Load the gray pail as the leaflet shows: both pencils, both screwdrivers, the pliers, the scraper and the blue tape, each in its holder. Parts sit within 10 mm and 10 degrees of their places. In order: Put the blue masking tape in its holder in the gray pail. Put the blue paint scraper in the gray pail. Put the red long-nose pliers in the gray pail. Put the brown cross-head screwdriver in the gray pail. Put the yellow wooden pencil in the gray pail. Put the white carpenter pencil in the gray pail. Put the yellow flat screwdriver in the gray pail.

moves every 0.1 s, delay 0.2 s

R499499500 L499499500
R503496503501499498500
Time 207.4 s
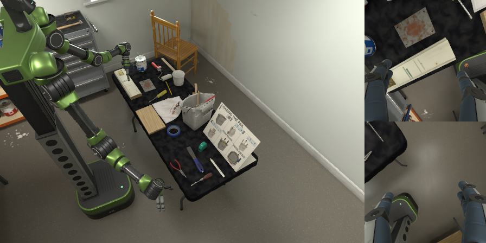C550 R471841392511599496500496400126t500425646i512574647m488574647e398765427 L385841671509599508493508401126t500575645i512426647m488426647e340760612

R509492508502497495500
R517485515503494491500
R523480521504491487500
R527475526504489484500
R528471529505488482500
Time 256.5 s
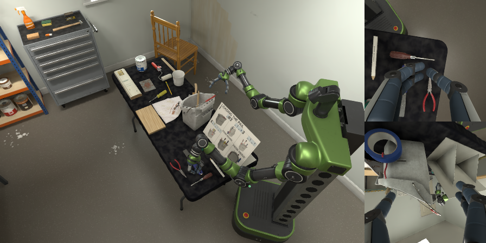C550 R571834613459547422588497452122t500430645i512569647m488569646e644826571 L521855441511597478417497445000t500509646i512492647m488492647e595844425

L503511512505502502500t500521500i500480500m500480500
L507519522508503504500t500525500i500476500m500476500
L510525530510503505500
L512526533511503506500
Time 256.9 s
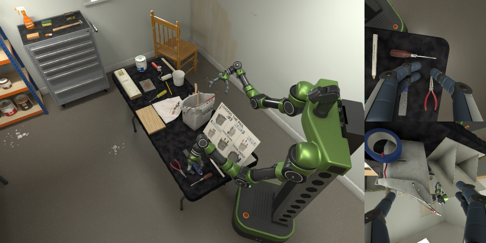C550 R571834613459547422588497452122t500430645i512569647m488569646e644826571 L521858445509598482416497446033t500526646i512476647m488476647e597845425

L512525532512503505500
L511520526510503504500
L509515519508502503500
L506509512505501501500
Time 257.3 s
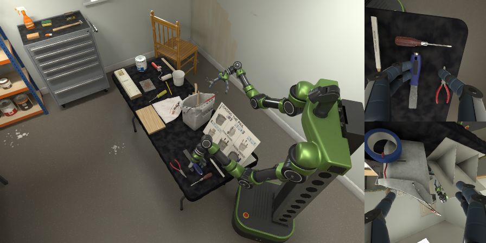C550 R571834613459547422588497452122t500430645i512569647m488569646e644826571 L525867456502600494414499449052t500535646i512466647m488466647e603849424

hold
hold
L501499499
hold
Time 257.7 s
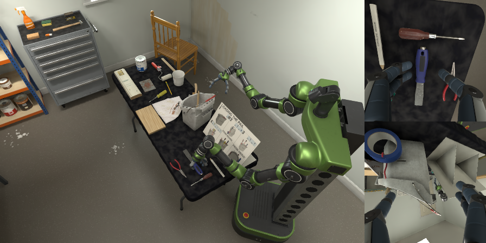C550 R571834613459547422588497452122t500430645i512569647m488569646e644826571 L526869460501600498414500450052t500536646i512466647m488466647e605850424

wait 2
L503510501
L505520503501500501500
L506530503
L505533503
L503530502
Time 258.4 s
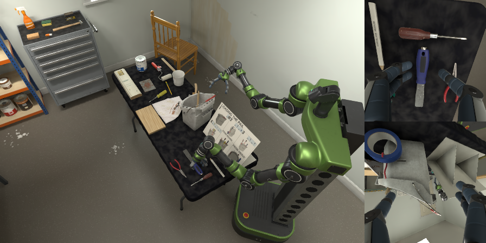C550 R571834613459547422588497452122t500430645i512569647m488569646e644826571 L527873460501600499414500450052t500536646i512466647m488466647e608851423

L502525500
L501518499
L500513499
L500507499
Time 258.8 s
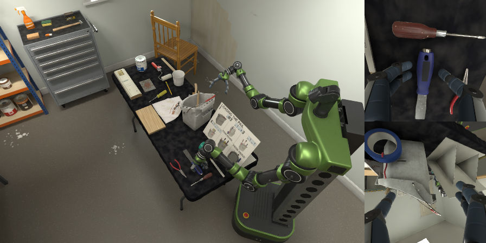C550 R571834613459547422588497452122t500430645i512569647m488569646e644826571 L528883461500600499414500450052t500536646i512466647m488466647e610852421

L501503499
hold
hold
hold
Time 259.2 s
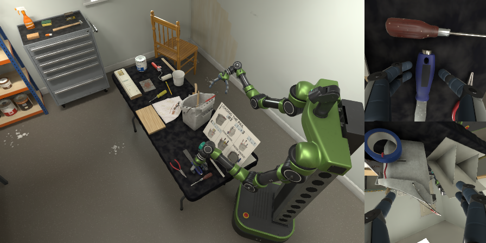C550 R571834613459547422588497452122t500430645i512569647m488569646e644826571 L528886461500600499414500450052t500536646i512466647m488466647e611853421

Lt500496500i500504500m500504500
L500499499499500499500t500495500i500505500m500505500
Lt500495500i500505500m500505500
Lt500495500i500505500m500505500
Lt500495500i500505500m500505500
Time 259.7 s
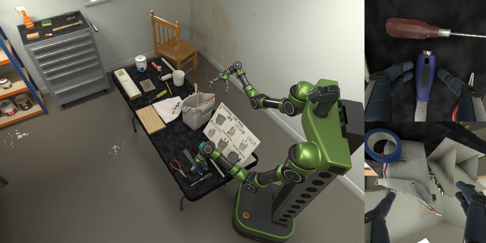C550 R571834613459547422588497452122t500430645i512569647m488569646e644826571 L528886461501600498414500450045t500532646i512470647m488470647e610852421

Lt500495500i500505500m500505500
Lt500495500i500505500m500505500
Lt500495500i500505500m500505500
Lt500496499i500503499m500503499
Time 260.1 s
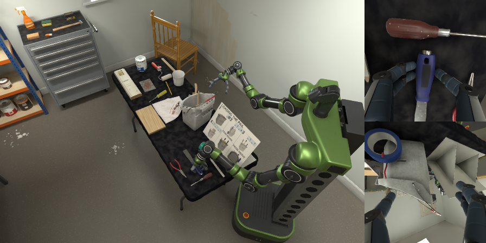C550 R571834613459547422588497452122t500430645i512569647m488569646e644826571 L528886461501600498414500450034t500526646i512475647m488475647e610852421

Lt500488496i500509497m500509497
L501500499t500480492i500515495m500515495
L501499499t500478491i500517494m500517494
L501494499i500517495m500518495
L501489499
L500483499i500518494m500518494
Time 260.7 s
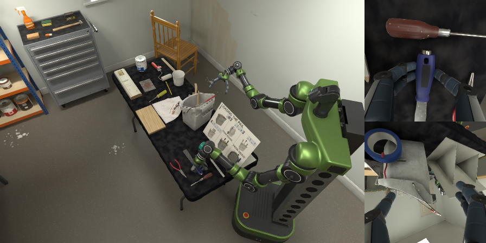C550 R571834613459547422588497452122t500430645i512569647m488569646e644826571 L528886461501600498414500450031t500524645i512475646m488475646e610852421

L500479499
L500473499
L501471499
L501473499
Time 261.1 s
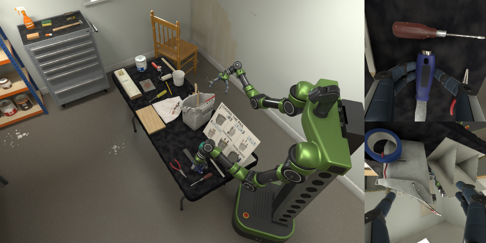C550 R571834613459547422588497452122t500430645i512569647m488569646e644826571 L528879461501600498414500450031t500524645i512475646m488475647e609851422

L501478499
L500486499
hold
hold
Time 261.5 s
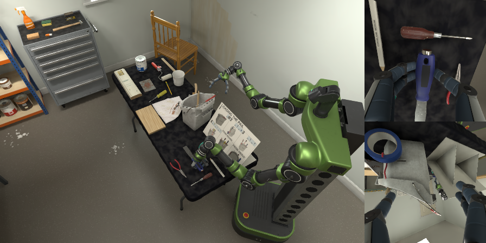C550 R571834613459547422588497452122t500430645i512569647m488569646e644826571 L528871461501600498414500450031t500524645i512475646m488475647e607850424

L501499499
hold
R502497497 L501498497
R504490492499498502500 L497494489498498499500
R506480484497495505500 L493489479495496497500
R507469474496492508500 L488482468492494495500
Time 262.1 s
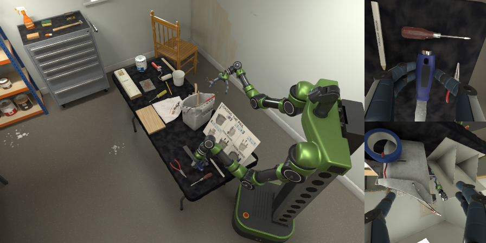C550 R571833613459547422588497452122t500430645i512569647m488569646e644827571 L528871461501600498414500450031t500524645i512475646m488475647e606850424

R507461465495489510500 L484476461489493494500
R505455458495487512500 L481470455488492494500
R504453453495486513500 L479466453487493494500
R503453451496485513500 L478463452487493495500
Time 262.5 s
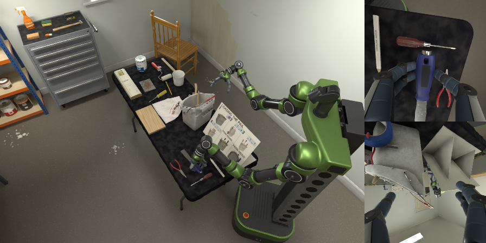C550 R574823604463540416592503460122t500430645i512569647m488569646e644829568 L524865450508599488417500444031t500524645i512475646m488475647e599846424

R503453449496484513500 L477461452488494496500
R503455448497483513500 L477460452488494497500
R504455447497483513500 L478460453488494497500
R506456446497483513500 L479459454488495498500
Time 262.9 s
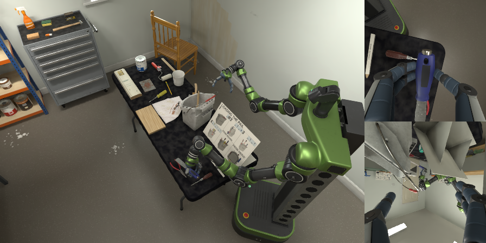C550 R575807587473531409596516477122t500430645i512569647m488569646e642832565 L516853433515596475422496438031t500524645i512475646m488475647e589840424

R509457446496483512500 L480458454489495498500
R511457447496484512500 L481457453489495499500
R513457447495484512500 L483457453489495499500
R516457448494484512500 L485457453489495499500t500481493
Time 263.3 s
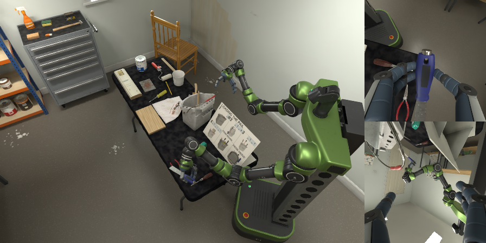C550 R577792569487525404595530495122t500430645i512569647m488569646e638833561 L509838417520591463426490434031t500524645i512475646m488475647e579833422

R518457449494483511500 L487456454489495498500
R520457451493484510500 L489456453488495498500
R521457454492484510500 L491455453488495498500
R521460460491486508500 L493455453489495498500
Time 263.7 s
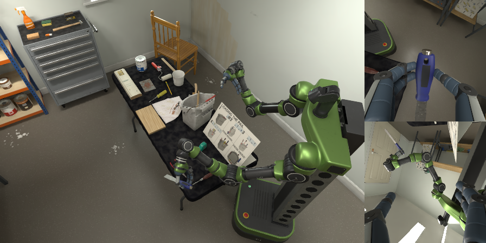C550 R583777551503518402590543511122t500430645i512569647m488569646e633834557 L504824401525585453430482431031t500524645i512476646m488476647e571825418

R520464467491488507500 L495454453489494497500
R516472475493491505500 L496454453489494496500
R512480482494493504500 L498454453489494496500
R507488490 L500454454490495495500
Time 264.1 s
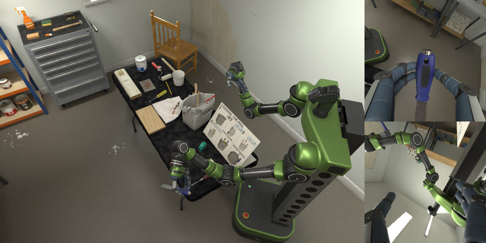C550 R590764538518510402583553520122t500430645i512569647m488569646e630834554 L501808385531577444434475429031t500524645i512476646m488476647e564818413

L502454454490495495500
L503454454491495494500
L504454454491495494500
L504454454491496493500
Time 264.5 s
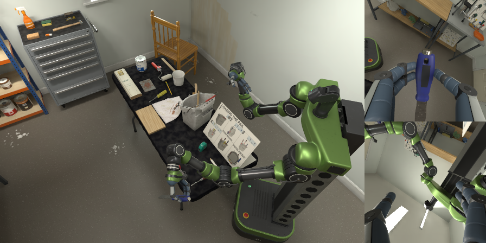C550 R592760535522507403580555522122t500430645i512569647m488569646e629834554 L501792369539568438437471428031t500524645i512476646m488476647e559810407

L504454454492498492500
L503454454492499491500
L502456456493500491500
L501461461494501491500
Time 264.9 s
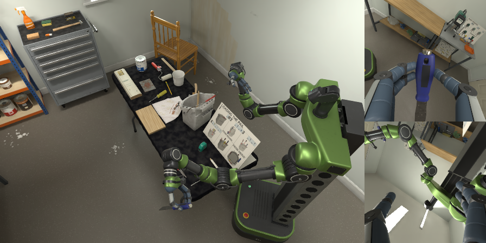C550 R592760535522506403580555522122t500430645i512569647m488569646e629834554 L502776353548558434437469428031t500524645i512476646m488476647e554802400

L500466466495503492500
L500474473496503494500
L499481481497503496500
L500489489
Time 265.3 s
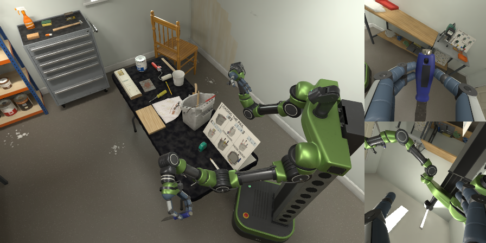C550 R592760535522506403580555522122t500430645i512569647m488569646e629834554 L502763340553548429433472431031t500524645i512476646m488476647e552795393

hold
hold
hold
hold
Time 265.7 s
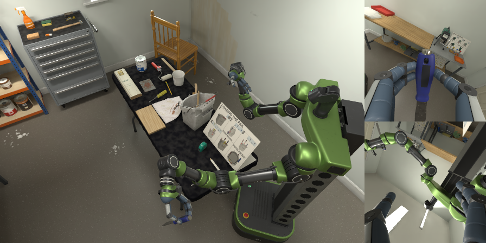C550 R592760535522506403580555522122t500430645i512569647m488569646e629834554 L502759336552545428431472433031t500524645i512476646m488476647e552794392

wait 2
R502500500 L502499501
R503501501
hold
R502500500 L502499500
hold
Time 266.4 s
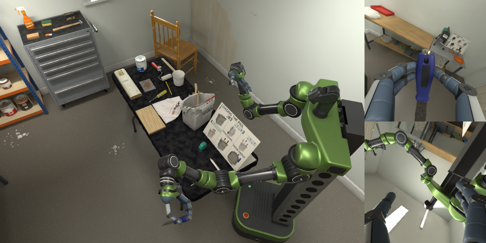C550 R592760535522506403580555522122t500430645i512569647m488569646e630834554 L502759336552545427431472433031t500524645i512476646m488476647e552794392

hold
B500500498
B500500494
B499500486
B499500478
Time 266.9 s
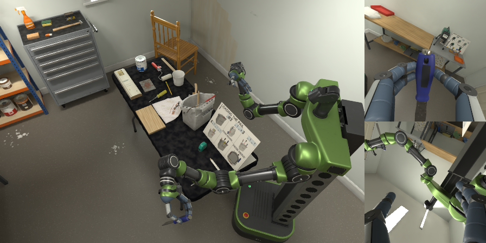C550 R593760535521507403581555521122t500430645i512569647m488569646e630834554 L501759337552545427431472433031t500524645i512476646m488476647e551794393

B498500470
B498500464
B498500457
Lt500481494m500519493 B498500450
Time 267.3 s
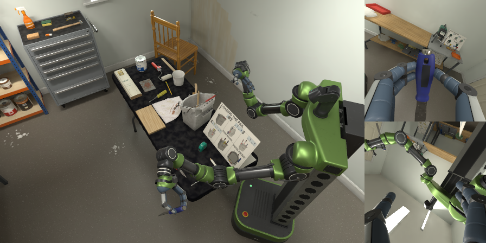C550 R601760541514506401582555515122t500430645i512569647m488569646e640834557 L494759351546545423426472439031t500524645i512476646m488476647e548794403

B497500443
B496500438
B496500432
B496500428
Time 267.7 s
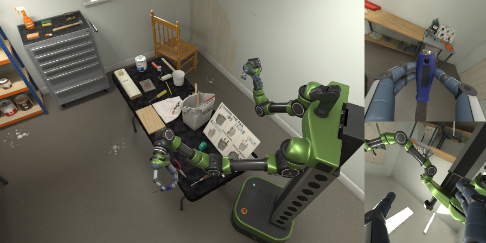C550 R618760552498506400583555502122t500430645i512569647m488569646e659834561 L482760380533545417417472451031t500524645i512476646m488476646e544794423

B496501423
B496501420
B496501416
B496500414
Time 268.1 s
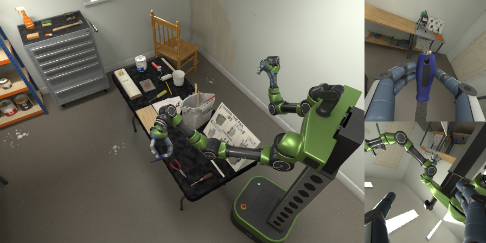C550 R644760561476506403582555484122t500430645i512569647m488569646e685834561 L475759423515545412409472470031t500524645i512476646m488476646e544794451

B496500412
B496500411
B495500411
B495500412
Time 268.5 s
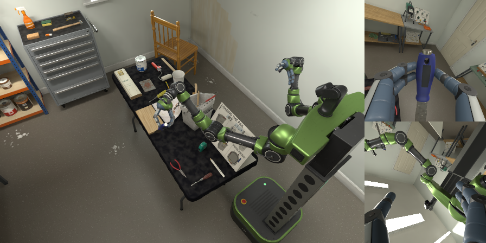C550 R675760565453506412575555464122t500430645i512569647m488569646e716834555 L477759473492545411404472494031t500524645i512476646m488476646e551794483

B495500413
B496501414
B496501416
B496501419
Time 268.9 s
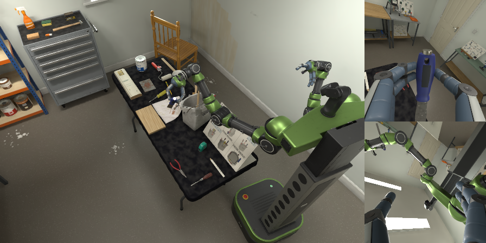C550 R707760561433506426564555446122t500430645i512569647m488569646e743834541 L492759521470545416406472518031t500524645i512476646m488476646e566794513

B496500422
B496500427
B497500432
B497500437
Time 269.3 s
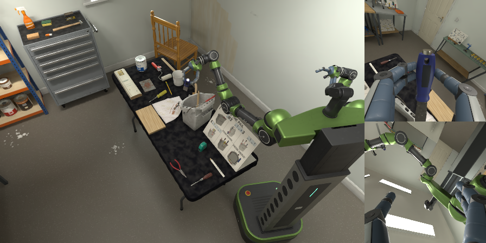C550 R733760551418506443550555434122t500430645i512569647m488569646e764834523 L515759560452545424412472539031t500524645i512476646m488476646e586794535

B497500442
B497500449
B498500455
B498500462
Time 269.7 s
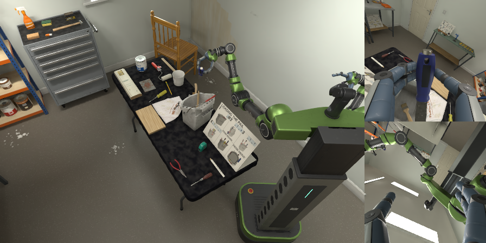C550 R751760539410506458538555426122t500430645i512569647m488569646e777834507 L538759585440545433420472553031t500524645i512476646m488476646e603794548

B498500469
B499500477
B499500485
B500500493
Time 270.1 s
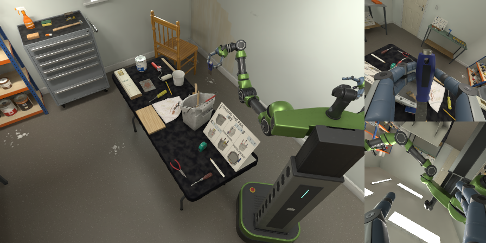C550 R760760531406506467531555423122t500430645i512569647m488569646e783834497 L552759597434545439425472560031t500524645i512476646m488476646e614794555

hold
hold
hold
hold
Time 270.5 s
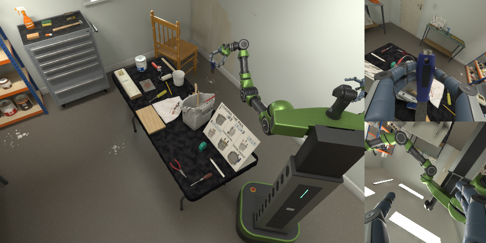C550 R761760530406506468530555422122t500430645i512569647m488569646e784834495 L554759599434545440426472561031t500524645i512476646m488476646e615794555

hold
L497503500497501501500
L494507501493501502500
L490513504488502503500
L487516505485503504500
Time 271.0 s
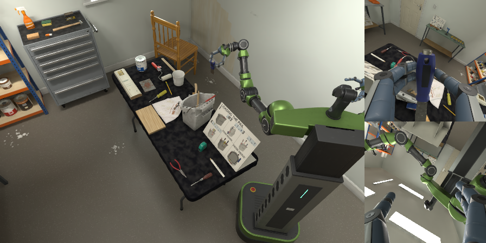C550 R761760530406506468530555422122t500430645i512569647m488569646e784834496 L553760599433542439427473562031t500524645i512476646m488476646e615795555

L485519506482504505500
L485522506481504505500
L485523507480504505500
L485523508481504504500
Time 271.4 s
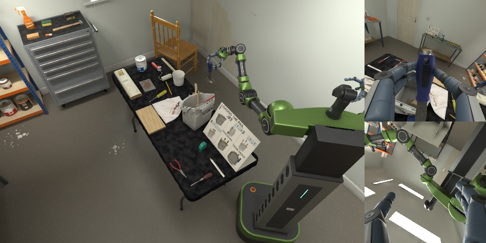C550 R761760531406506468530555422122t500430645i512569647m488569646e784834496 L548766601429526435430483570031t500525645i512476646m488476646e614801553

L487522507482504504500
L489523506485503503500
L493524504489503502500
L495525502492502501500
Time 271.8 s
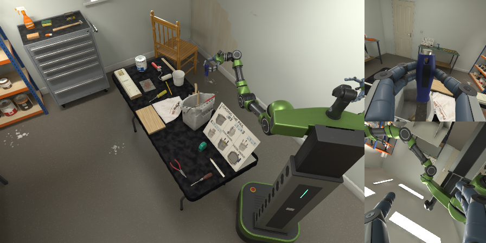C550 R761760531406506468530555422122t500430645i512569647m488569646e784834496 L543774604425508434434496575031t500525645i512476646m488476646e613806550

L497523500
L498519499
L499512498
L500505498
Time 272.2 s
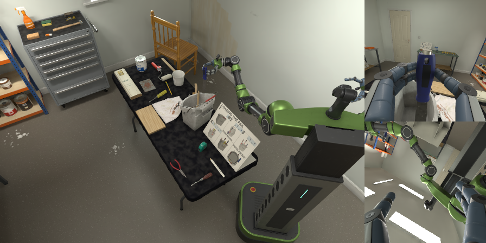C550 R761760530406506468530555422122t500430645i512569647m488569646e784834496 L542782605424503435435501576031t500525645i512476646m488476646e613810548

hold
hold
L504502501498501502500
L508506503497502503500
L508509503497502503500
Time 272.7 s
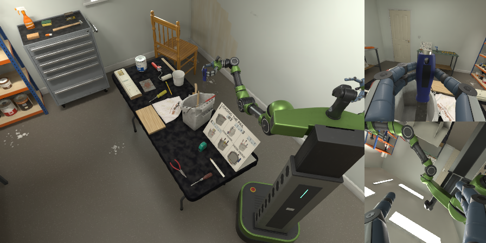C550 R761760530406506468530555422122t500430645i512569647m488569646e784834496 L542784605424503435435500576031t500525645i512476646m488476646e613811548

L505509502
L502508499
L501507498
L501507497
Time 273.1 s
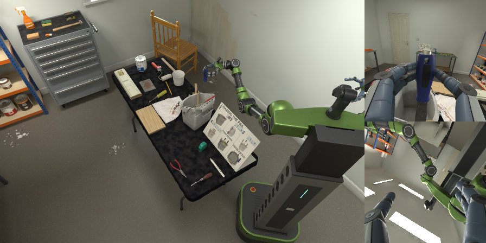C550 R761760531406506468530555422122t500430645i512569647m488569646e784834496 L544787606423499437437501577031t500525645i512476646m488476646e615813547

L500507498
L500508498
L500508498
L500509498
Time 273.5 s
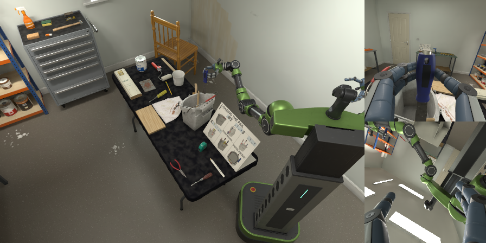C550 R761760530406506468530555422122t500430645i512569647m488569646e784834496 L544790606423499437437501577031t500525645i512476646m488476646e615815546

L500509499
hold
L500503499
hold
